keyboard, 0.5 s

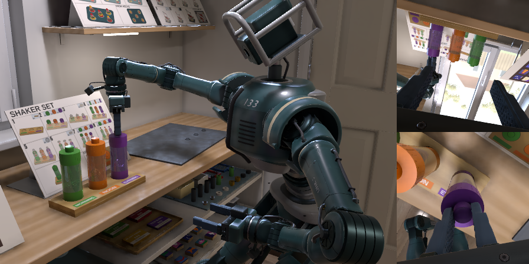R -263 367 1269, 0 100 0, -23 0 97, 24. L 28 506 953, -86 -1 51, -51 1 -86, 78. Base. Camera 558, 0 28 96, 100 -1 0

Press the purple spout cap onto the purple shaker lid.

R> f11 s1 x24
